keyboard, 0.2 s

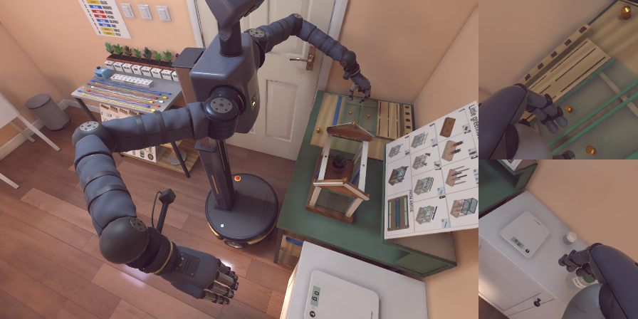R -113 554 111, 0 100 0, 96 0 -26, 96, tips 15 -12 123, 21 106 124, 4 106 125, -13 107 122, -28 104 102. L 558 791 983, -1 100 0, -91 -1 42, 28, tips 15 -25 124, 23 -68 125, 6 -68 125, -10 -40 66, -22 -39 60. Base. Camera 913, -6 79 61, 100 8 0

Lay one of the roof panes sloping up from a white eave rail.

L> d1 f26 w2 q2
